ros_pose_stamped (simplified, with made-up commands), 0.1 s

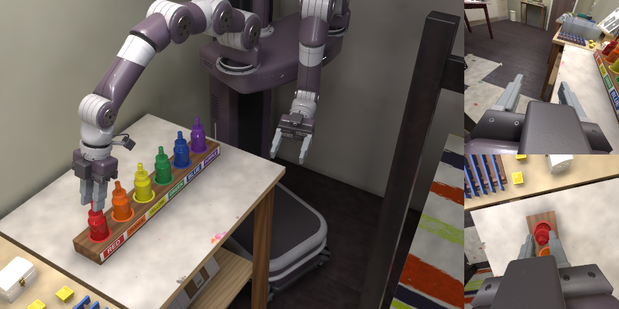R 236 -765 147, 7 -27 -96, -96 -30 1, 28. L 346 -252 100, 51 -82 -25, -85 -53 -1, 68. Base. Camera 1146 -1083 997, -61 49 -62, 63 78 0
right_pose: {position: {x: 0.2364, y: -0.7652, z: 0.1471}, orientation: {x: 0.797, y: -0.587, z: 0.110, w: 0.085}}
right_gripper: {position: 0.0279}
left_pose: {position: {x: 0.3464, y: -0.2516, z: 0.0998}, orientation: {x: 0.692, y: -0.385, z: 0.535, w: 0.294}}
left_gripper: {position: 0.0679}
base: {forward: 0.0000, left: 0.0000, turn_left: 0.000}

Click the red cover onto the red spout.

right_pose: {position: {x: 0.2363, y: -0.7667, z: 0.1516}, orientation: {x: 0.797, y: -0.587, z: 0.109, w: 0.085}}
left_pose: {position: {x: 0.3464, y: -0.2523, z: 0.0994}, orientation: {x: 0.692, y: -0.386, z: 0.535, w: 0.294}}
base: {forward: 0.0000, left: 0.0001, turn_left: 0.000}
